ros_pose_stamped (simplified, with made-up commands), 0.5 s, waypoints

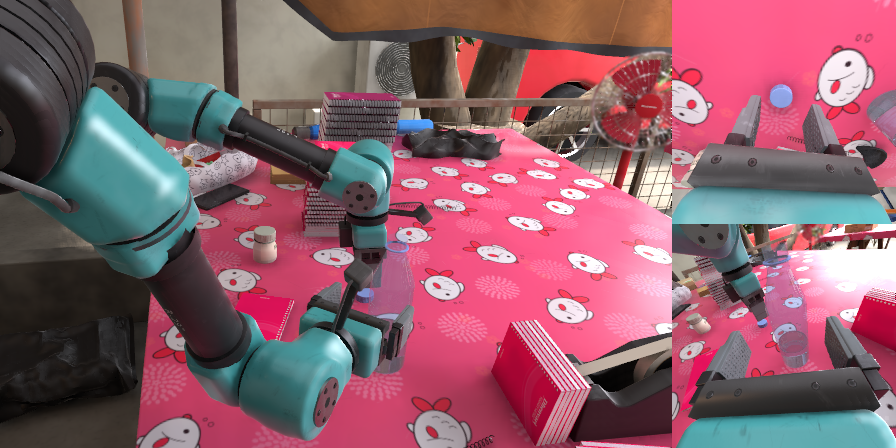R 738 -236 136, 74 67 -7, 67 -74 0, 93. L 833 -29 59, 8 -2 -100, -29 -96 0, 54. Camera 470 -771 550, 34 83 -44, 94 -35 5
right_pose: {position: {x: 0.7380, y: -0.2365, z: 0.1361}, orientation: {x: -0.684, y: -0.263, z: -0.636, w: 0.243}}
right_gripper: {position: 0.0926}
left_pose: {position: {x: 0.8325, y: -0.0286, z: 0.0590}, orientation: {x: 0.989, y: -0.144, z: 0.040, w: 0.005}}
left_gripper: {position: 0.0535}

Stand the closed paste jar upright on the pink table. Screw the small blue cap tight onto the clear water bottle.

right_pose: {position: {x: 0.7722, y: -0.2115, z: 0.1282}, orientation: {x: -0.684, y: -0.263, z: -0.636, w: 0.243}}
right_gripper: {position: 0.0846}
left_pose: {position: {x: 0.8365, y: -0.0268, z: 0.0321}, orientation: {x: 0.989, y: -0.145, z: 0.041, w: 0.005}}
left_gripper: {position: 0.0505}
